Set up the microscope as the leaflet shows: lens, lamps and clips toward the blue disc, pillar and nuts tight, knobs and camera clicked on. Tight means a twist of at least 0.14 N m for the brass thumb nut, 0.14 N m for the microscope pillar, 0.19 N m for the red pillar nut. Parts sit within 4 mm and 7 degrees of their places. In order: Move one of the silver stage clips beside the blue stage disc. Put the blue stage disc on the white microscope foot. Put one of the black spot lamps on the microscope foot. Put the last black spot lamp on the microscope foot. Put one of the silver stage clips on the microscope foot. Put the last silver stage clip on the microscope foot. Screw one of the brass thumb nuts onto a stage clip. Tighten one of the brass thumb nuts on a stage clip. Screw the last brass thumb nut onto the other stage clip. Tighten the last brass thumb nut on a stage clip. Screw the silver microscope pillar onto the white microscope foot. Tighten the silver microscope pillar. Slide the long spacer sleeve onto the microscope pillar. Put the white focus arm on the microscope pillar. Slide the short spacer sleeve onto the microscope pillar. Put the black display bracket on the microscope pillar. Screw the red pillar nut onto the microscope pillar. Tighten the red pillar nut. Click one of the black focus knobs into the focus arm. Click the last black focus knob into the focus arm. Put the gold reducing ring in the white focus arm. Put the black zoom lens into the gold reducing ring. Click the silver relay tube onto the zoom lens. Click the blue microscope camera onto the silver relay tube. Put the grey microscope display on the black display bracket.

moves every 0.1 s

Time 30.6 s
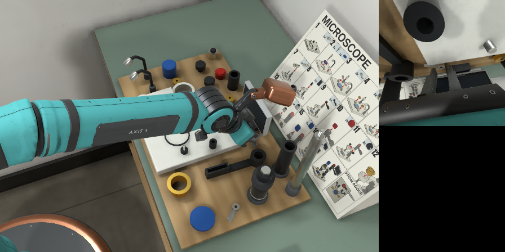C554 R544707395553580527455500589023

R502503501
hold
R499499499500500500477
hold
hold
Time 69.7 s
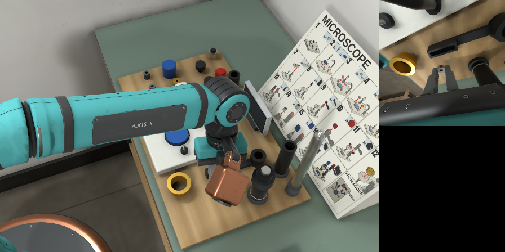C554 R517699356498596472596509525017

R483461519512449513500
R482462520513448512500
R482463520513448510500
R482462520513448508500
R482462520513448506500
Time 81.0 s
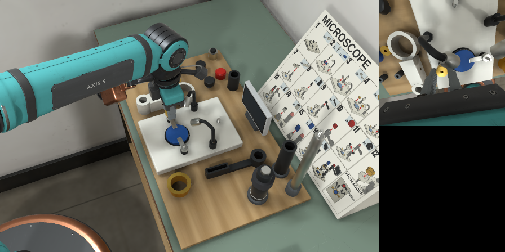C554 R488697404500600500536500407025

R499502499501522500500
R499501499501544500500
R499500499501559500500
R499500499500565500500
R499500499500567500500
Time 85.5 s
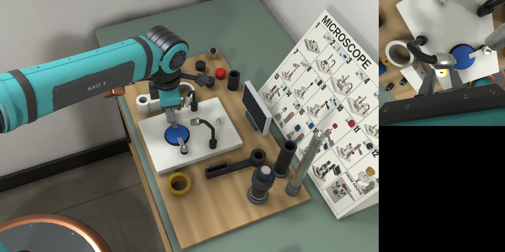C554 R488698404500600501520501402031

R500499499500497500500
R499499499499510500500
R499499499500531500500
R499499499500551500500
R499499499500563500500
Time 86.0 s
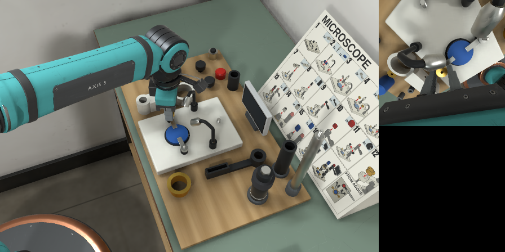C554 R488698404500600500491500400025

R499499499500567500500
R499499499500567500500
R499499499500568500500
R499499499500568500500
R499499499500568500500
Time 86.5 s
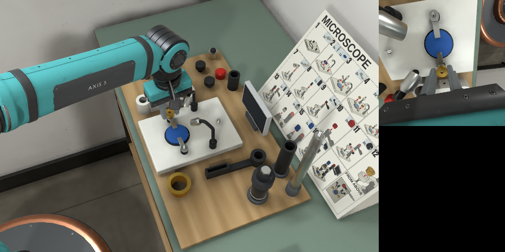C554 R488698404500600500406500465025

R499499499500568500500
R499499499500568500500
R500499499500568499500
R500499499500568499500
R500499499500568500500
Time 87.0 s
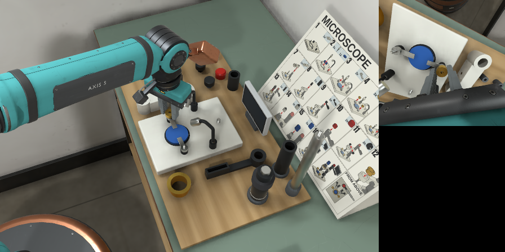C554 R488698404499600500422499562025

R500499499500568500500
R500499499500568500500
R500499499499568499500
R500499499499558499500
R500499499499536500500
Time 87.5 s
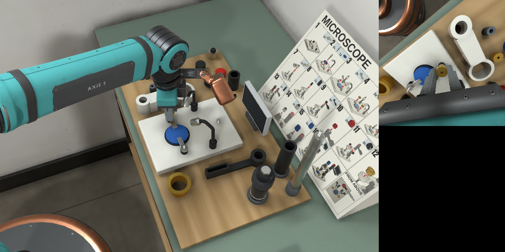C554 R488698404500600501507499600025

hold
hold
hold
R500499499500500499500
hold
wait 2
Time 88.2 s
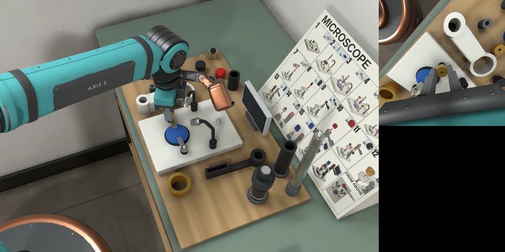C554 R488698404500600500514500599025

R500499499500496499510
R500498499500490499506
R500498499500471500500
R499498499500452500500
R499499499500438500500
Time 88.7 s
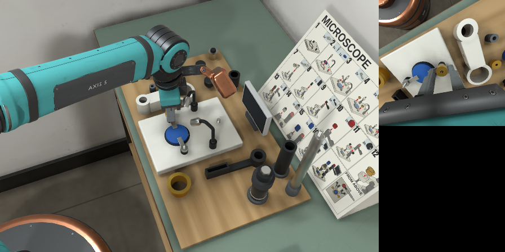C554 R488698404500600500476500597031

R499499499500434500500
R499499499501433500500
R499499499501432500500
R499498499501432500500
R499498499501432500500
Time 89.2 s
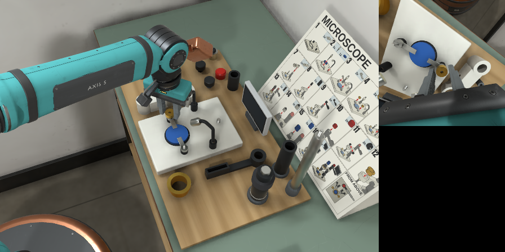C554 R488698404500600500405500530031

R500498499500433500500
R500499499500432500500
R500499499500432500500
R499499499500432500500
R499499499500433500500
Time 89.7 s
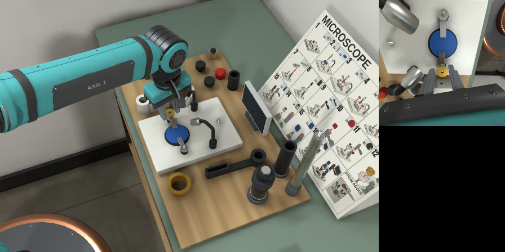C554 R488698404501600500418500442031

R499499499500433501500
R499499499500433501500
R499499499500432500500
R499498499500439500500
R499498499500459500500
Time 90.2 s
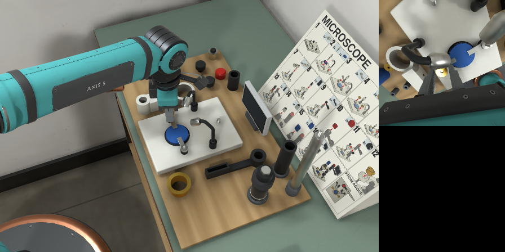C554 R488698404500600501513501401031

R500499499499481500486
R500499499499497500500
R500499499500510500500
R499499499500531500500
R499499499500551500500
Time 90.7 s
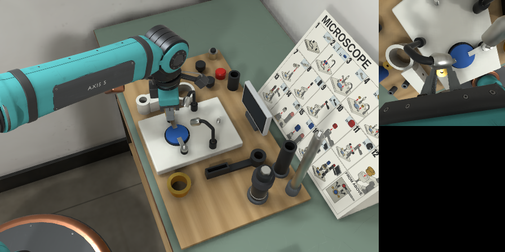C554 R488698404500600500501500400024

R499499499500564500490
R499499499500567500500
R499499499500568500500
R499499499500568500500
R499499499500568500500
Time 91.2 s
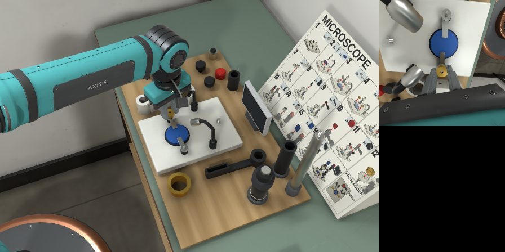C554 R488698404500600500416500446024

R499499499500568500500
R499499499500568500500
R500499499500568500500
R500499499500568500500
R500499499500568500500
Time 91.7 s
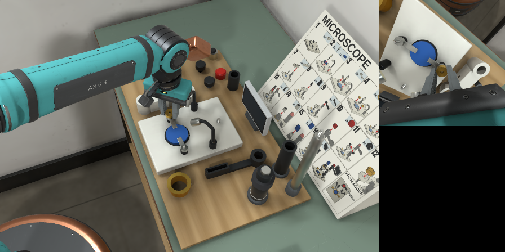C554 R488698404499600500410499545024

R500499499500568499500
R500499499500568499500
R500499499500568499500
R500499499500568499500
R500499499500557499500
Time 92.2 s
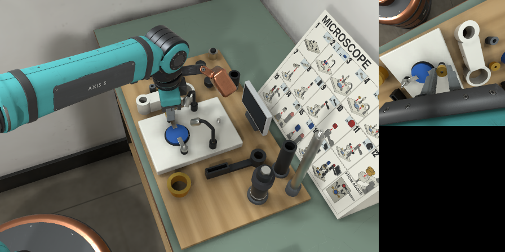C554 R488698404499600501492499600024

R500499499500536500500
hold
hold
hold
hold
R500499499500497499510
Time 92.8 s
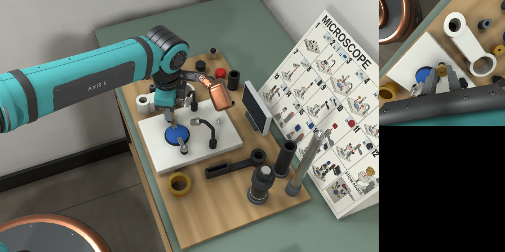C554 R488698404499600501514499599024

R500499499500490499508
R500499499500472499500
R499499499500452500500
R499499499500438500500
R499499499500433500500
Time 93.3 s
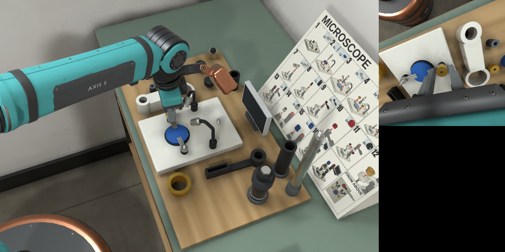C554 R488699404500600500467500594032

R499498499500433500500
R499498499500433500500
R499498499501433500500
R499499499501432500500
R499499499501432500500
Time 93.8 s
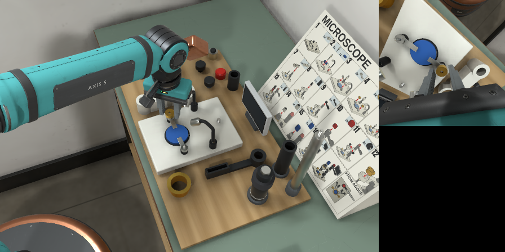C554 R488698404500600500402500521032

R500499499500432500500
R500499499500433500500
R500498499500433500500
R499498499500433500500
R499498499500432500500
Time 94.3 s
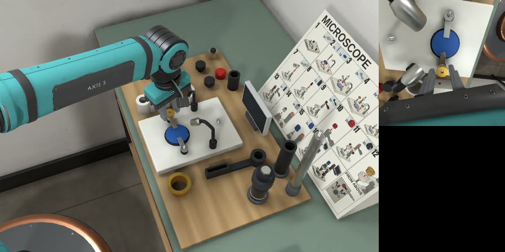C554 R488698404500600500424500435032

R499499499500432501500
R499499499500432501500
R499499499500440500500
R499499499500460500500
R499499499499482500485
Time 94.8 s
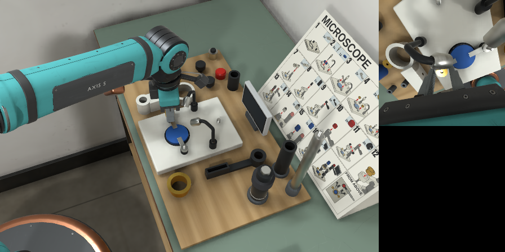C554 R488698404500600501512501401032

R500499499499497500500
R500499499500510500500
R500499499500531500500
R500499499500551500500
R500499499500563500500
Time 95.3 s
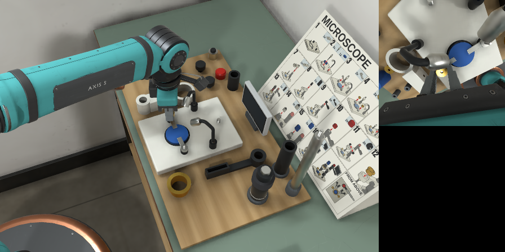C554 R488698404500600500492500400025

R500499499500568500500
R500499499500569500500
R500499499500569499500
R500499499500569499500
R500499499500569499500
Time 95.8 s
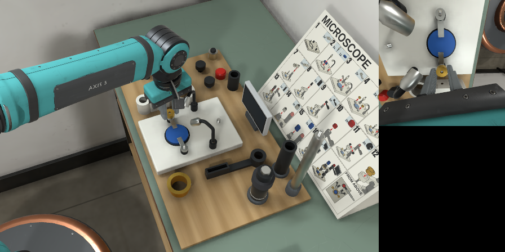C554 R488699404499600500411499455025

R499499499500568499500
R499499499500568499500
R500499499500568499500
R500499499500568499500
R500499499500568500500
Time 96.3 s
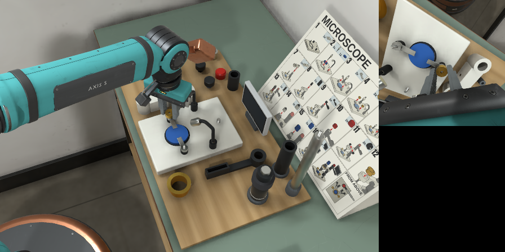C554 R488699404499600500416499554025

R500499499500568500500
R499499499500568500500
R499499499499568500500
R499499499499558500500
R499499499499536500500
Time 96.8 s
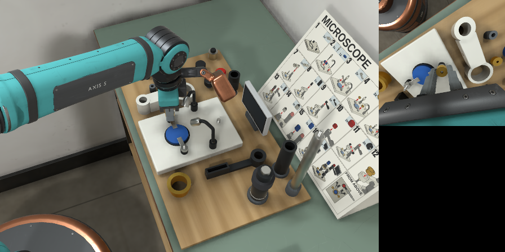C554 R488699404500600501500499600025

hold
hold
R499499499500501500500
hold
hold
R499499499500497500510
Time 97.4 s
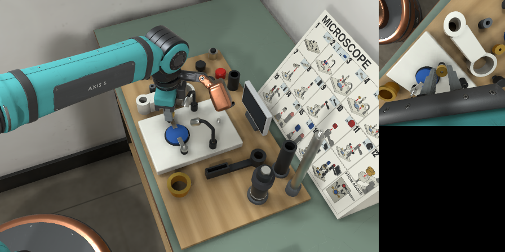C554 R488699404500600500514500599025

R499498499500491500506
R500498499500472500500
R500498499500453500500
R500499499500439500500
R499499499501433500500
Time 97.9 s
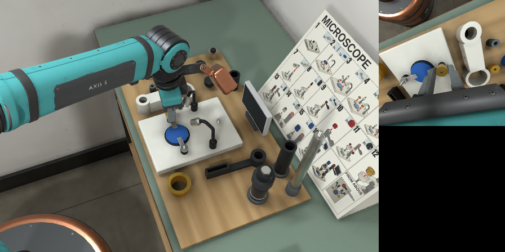C554 R488699404500600500468500595031

R499499499501432500500
R499498499501432500500
R499498499501433500500
R499498499501433500500
R499499499501432500500
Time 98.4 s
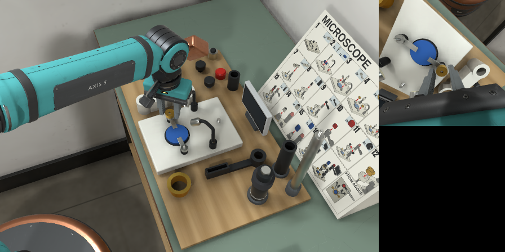C554 R488698405500600500402500521031

R500499499500432500500
R500499499500432500500
R500499499500433500500
R499499499500433500500
R499499499500433500500
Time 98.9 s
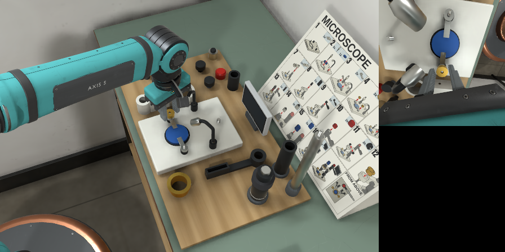C554 R488699404500600500431500428031

R499499499500432500500
R499498499500432500500
R499498499500439500500
R499498499499460500500
R499499499499482500486
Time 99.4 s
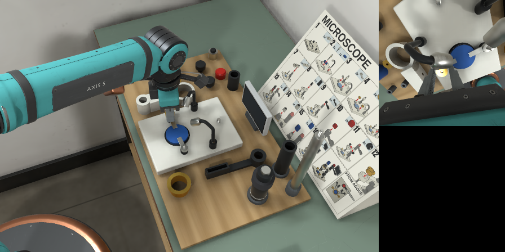C554 R488698404500600501517501401031

R499499499499497500500
R500499499500510501500
R500499499500531501500
R500499499500551500500
R500499499500563500500
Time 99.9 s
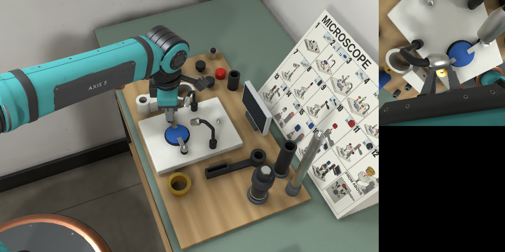C554 R488698404499600500501500400024

R499499499500568500490
R499499499501568500500
R499499499500568499500
R499499499500568499500
R499499499500568499500
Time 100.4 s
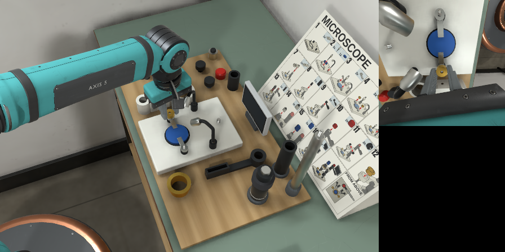C554 R488699404499600500415499447024

R500499499501568499500
R500499499500568499500
R500499499500568499500
R500499499500568500500
R500499499500568499500
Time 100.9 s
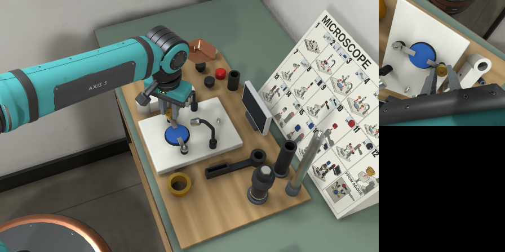C554 R488699404499600500416499554024

R499499499500568499500
R499499499500568499500
R499499499499568500500
R499499499499557500500
R499499499499536500500
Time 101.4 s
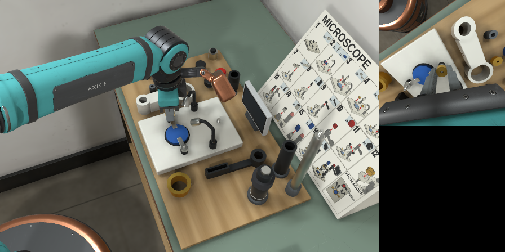C554 R488699404500600501501499600024

hold
R499499499500504500500
hold
hold
R500499499500497500510
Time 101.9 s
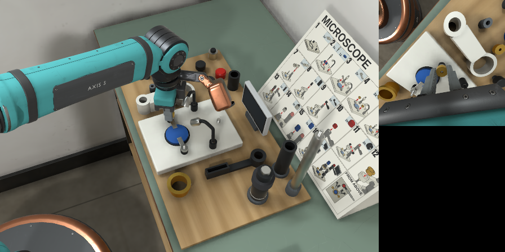C554 R488699404500600500514500599024

R500499499500491500507
R500499499500472500500
R499499499500453500500
R499498499500439500500
R499498499501433500500
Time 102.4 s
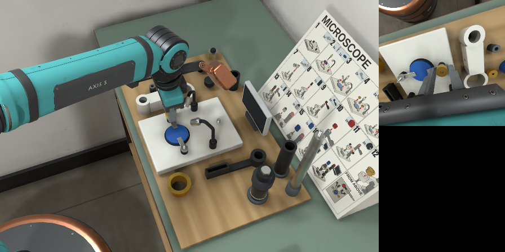C554 R488699404500600500458500591031

R499498499501432500500
R499499499501432500500
R499499499500432500500
R499499499500432500500
R499499499500432500500
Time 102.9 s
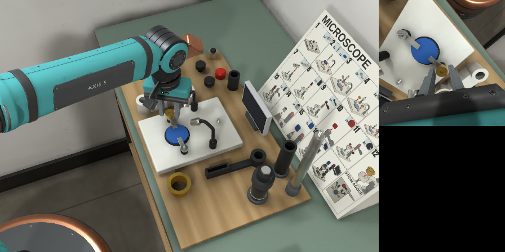C554 R488699404500600500402500521031

R500499499501433500500
R500499499500433500500
R500498499500433501500
R499498499500432501500
R499498499500432501500
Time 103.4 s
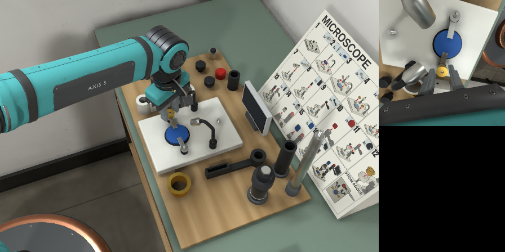C554 R488699404500600500439500421031

R499499499500432500500
R499499499500432500500
R499499499500439500500
R499499499500460500500
R500499499500482500486
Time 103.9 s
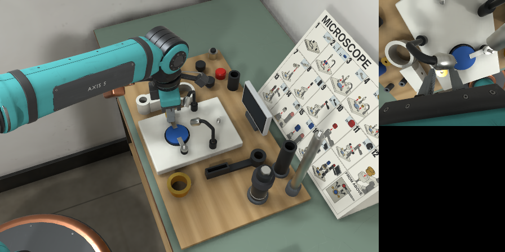C554 R488699404500600501520501402031

R500499499500497500500
R500499499499510500500
R499499499500531500500
R499499499500551500500
R499499499500563500500
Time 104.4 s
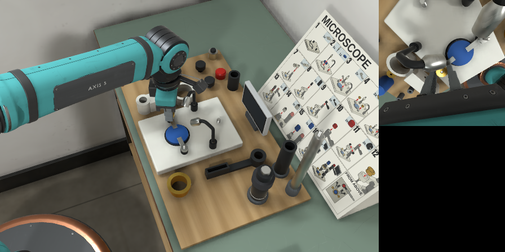C554 R488699404500600500491500400025

R499499499500566500500
R499499499500566500500
R499499499500566500500
R499499499500567500500
R500499499500568500500
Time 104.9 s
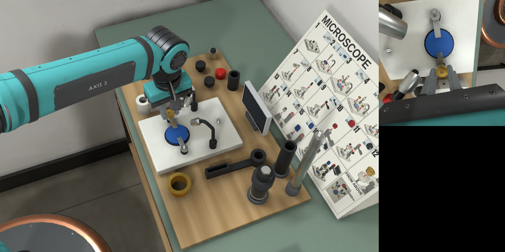C554 R488699404499600500407499463025

R500499499500568499500
R500499499500567499500
R499499499500567499500
R499499499500568499490
R499499499500568499500
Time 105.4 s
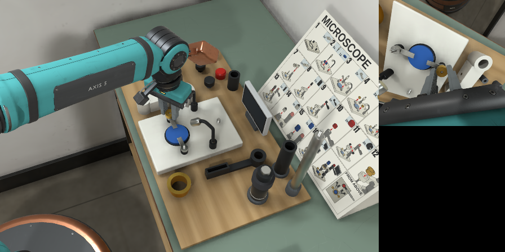C554 R488699404500600500414499552024

R500499499500568500490
R500499499500568500490
R500499499500567500490
R499499499499551500500
R499498499499529500490
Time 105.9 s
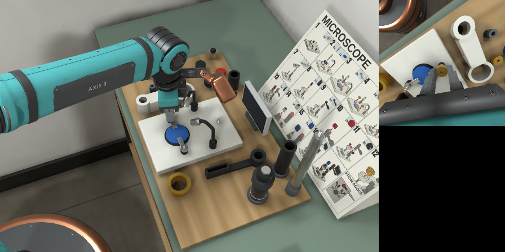C554 R488699404500600500499500600026

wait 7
R499498499
hold
hold
R499498499500500500510
R499498499500500500509
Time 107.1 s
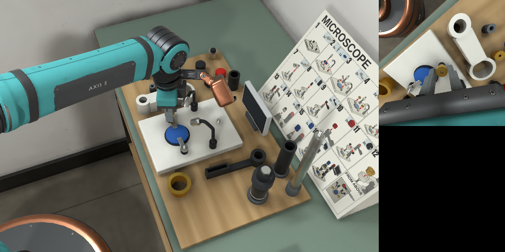C554 R488699404500600500504500600028

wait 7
R499499498
hold
hold
hold
R499499499500500500483
hold
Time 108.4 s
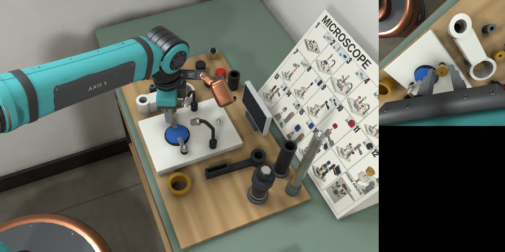C554 R488699404500600500504500600033

hold
hold
hold
R499499499500504500500
R499499499500508500500
R499499499500509500500
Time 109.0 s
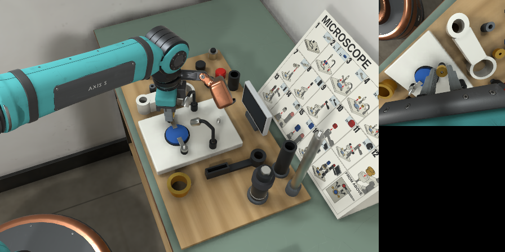C554 R488699404499600500509500600025

hold
R500499499500502499490
hold
hold
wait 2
R499499498500500500510
